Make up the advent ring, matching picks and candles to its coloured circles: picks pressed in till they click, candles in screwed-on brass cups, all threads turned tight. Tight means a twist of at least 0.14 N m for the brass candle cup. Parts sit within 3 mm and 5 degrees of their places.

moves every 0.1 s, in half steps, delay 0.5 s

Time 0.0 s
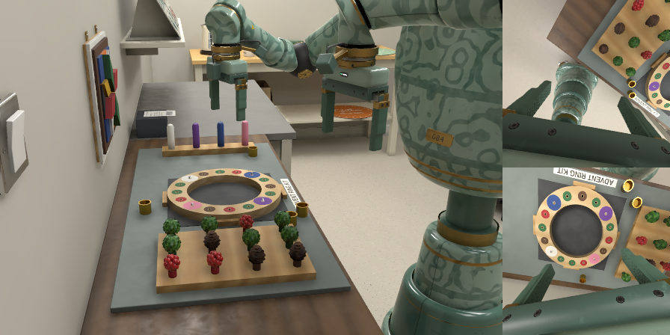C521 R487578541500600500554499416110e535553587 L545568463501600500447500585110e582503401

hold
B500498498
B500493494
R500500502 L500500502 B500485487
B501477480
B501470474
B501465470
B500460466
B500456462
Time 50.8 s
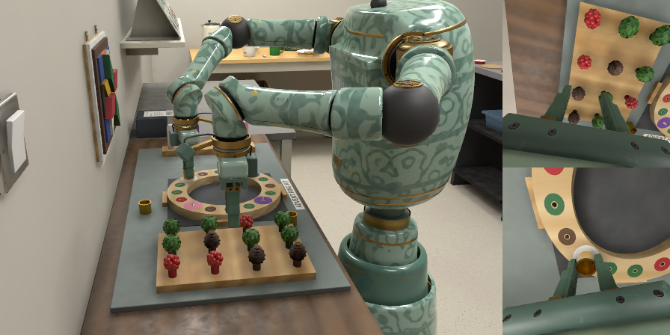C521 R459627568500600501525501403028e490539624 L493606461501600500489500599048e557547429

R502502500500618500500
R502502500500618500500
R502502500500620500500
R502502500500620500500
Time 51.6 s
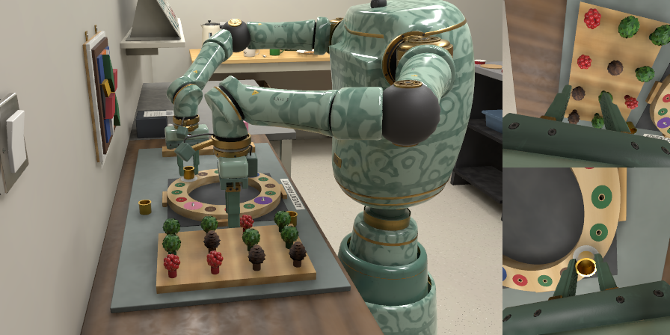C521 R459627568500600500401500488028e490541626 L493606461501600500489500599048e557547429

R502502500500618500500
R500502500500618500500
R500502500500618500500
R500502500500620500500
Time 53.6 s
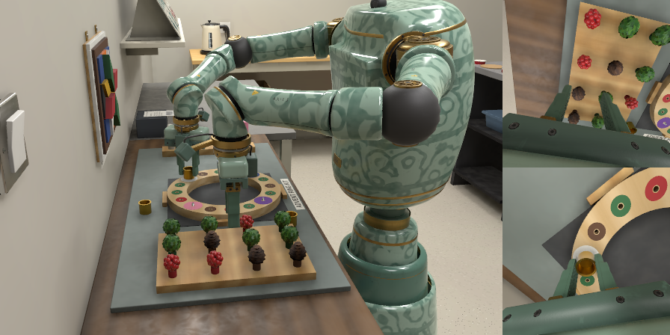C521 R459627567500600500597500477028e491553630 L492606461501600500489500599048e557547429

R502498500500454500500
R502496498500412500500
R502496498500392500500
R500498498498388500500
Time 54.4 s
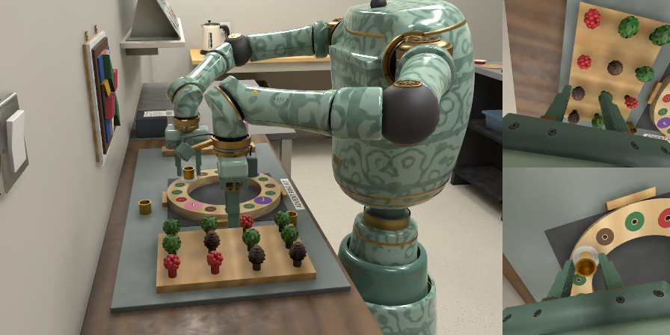C521 R459627567500600501598500520040e491552629 L492606461501600500489500599048e557547429

R500498500500388500500
R500498500498388500500
R500498502500388500500
R502500500500388500500
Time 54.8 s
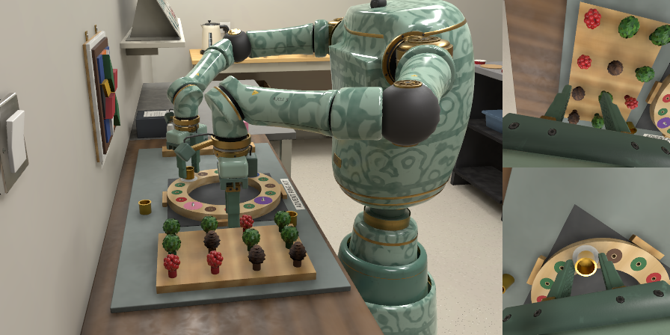C521 R459627567500600500550500586040e490549629 L493606461501600500489500599048e557547429

R502500500500388500500
R500498500498388500500
R500498500498388500500
R502498500500388500500
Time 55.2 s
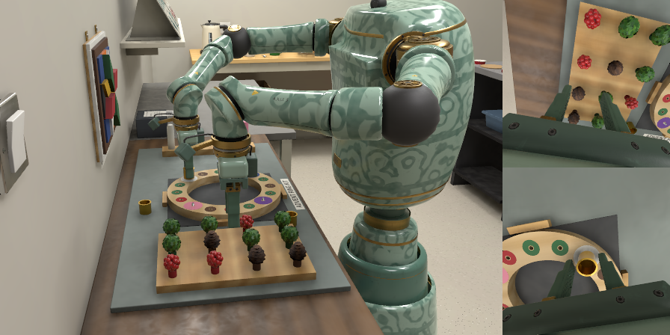C521 R459627567501600500470500595040e490546628 L492606461501600500489500599048e557547429

R500498500500388502500
R500500500500388500500
R502500500500388500500
R502498500500388500500
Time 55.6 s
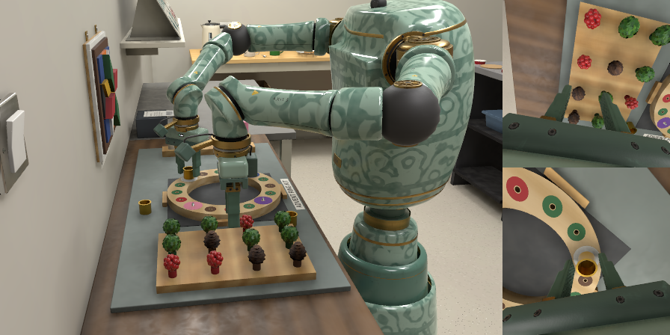C521 R459627567501600500409500541040e490544627 L493606461501600500489500599048e557547429

R500498500500388500500
R500498500500396500500
R502500502500434500500
R502500500
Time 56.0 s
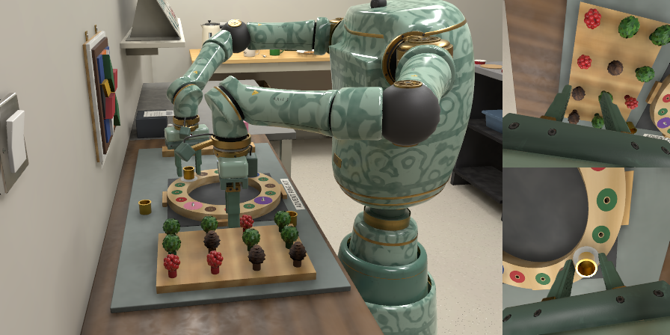C521 R459627567500600501409500459040e490542626 L493606461501600500489500599048e557547429

hold
hold
R500498500500500500460
hold
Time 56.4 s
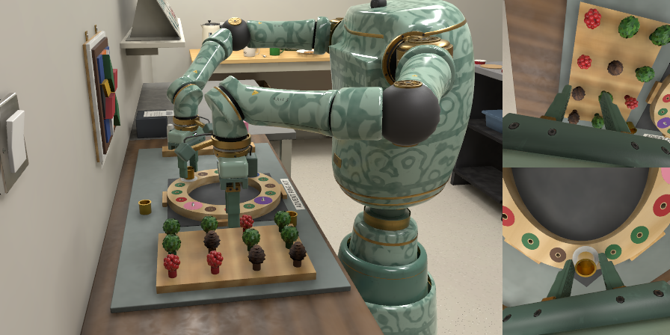C521 R459627567500600500463500407040e490540625 L493606461501600500489500599048e557547429

hold
hold
R502500500500508500500
R502500500500548500500
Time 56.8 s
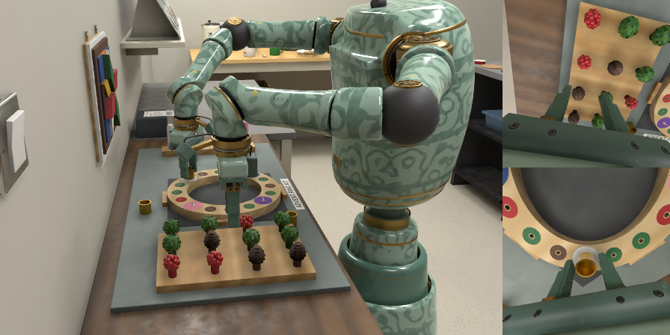C521 R459627567500600500467500406040e490540625 L493606461501600500489500599048e557547429

R502500500500590500500
R502500500500610500500
R500500500500612500500
R500500500500612500500
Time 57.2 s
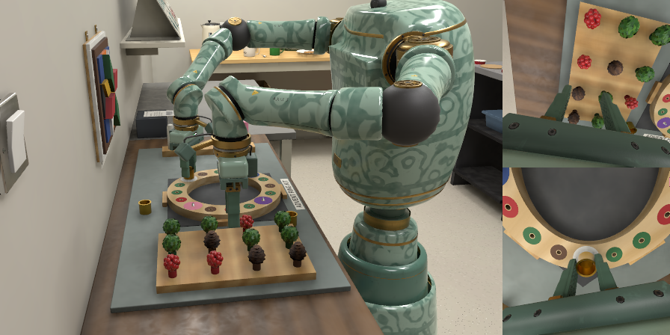C521 R459627567500600501466501406028e490540625 L493606461501600500489500599048e557547429

R500500500500612500500
R500500500500612500500
R500500500500612500500
R500500500500612500500
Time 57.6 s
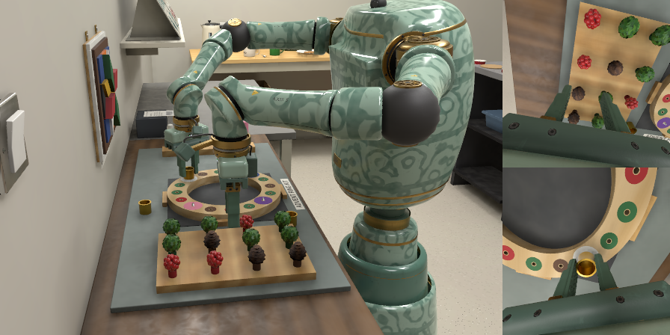C521 R459627567500600500416500446028e490541625 L492606461501600500489500599048e557547429

R502500500500612500500
R502500500500612500500
R502500500500614500500
R502500500500614500500
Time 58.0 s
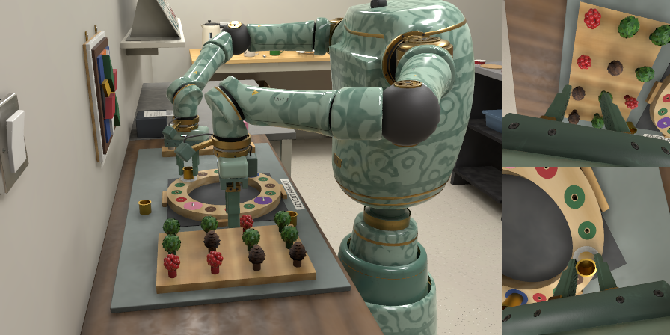C521 R459627567500600500403500526028e490543626 L493606461501600500489500599048e557547429

R502500502500612500500
R502500502500612500500
R502500502500612500500
R502500500500612500500
